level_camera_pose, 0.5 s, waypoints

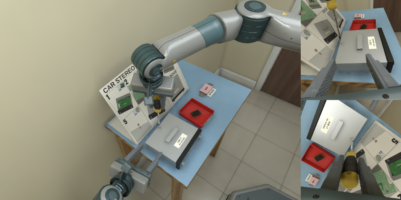R -15 592 471, 5 98 21, -97 0 24, 33. L -51 715 343, 42 47 78, 88 0 -48, 70. Base. Camera 815, -5 77 64, 100 7 0
R496648368505598521403500524033 L487679336542547578588500452070 B500500500

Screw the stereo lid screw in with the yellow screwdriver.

R496650367506597522403500524000
